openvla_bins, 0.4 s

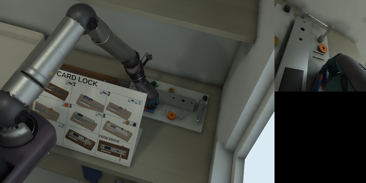R 48 55 1482, -9 68 73, 77 51 -38, 29, tips 15 16 124, 15 76 125, 6 44 68, -9 40 61, -20 39 55. Base. Camera 1938, 9 -68 -73

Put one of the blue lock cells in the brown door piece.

128 108 110 129 122 122 38 128 128 128 128 128 128 128 128 125 128 129 126 127 129 126 128 128 128
